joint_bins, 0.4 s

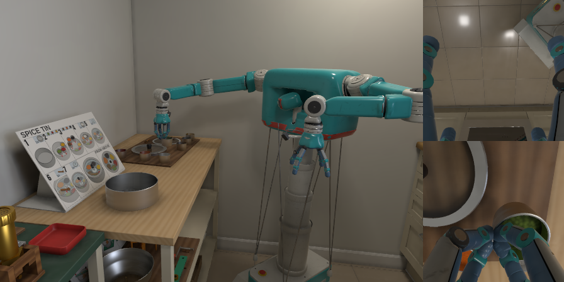R joints 62 58 -58 59 82 -85 -73, 555 -463 111, 0 -1 -100, 9 100 -1, 1, tips 0 -8 123, 7 0 123, 0 7 123, -8 0 123. L joints 56 74 -58 123 -95 86 -30, 376 309 148, 0 0 -100, 0 -100 0, 126, tips 0 73 123, 73 0 123, 0 -73 123, -73 0 123. Torso joints 524. Base. Camera 1215 903 492, -56 -79 -26, -82 58 2

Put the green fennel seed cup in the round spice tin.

135 134 132 134 130 116 131 0 128 128 128 128 128 128 128 128 128 128 128 128 128 128 128 128 128 128 128 255 128 128 128 128 128 128 128 128 128 128 128 128 128 128 128 128
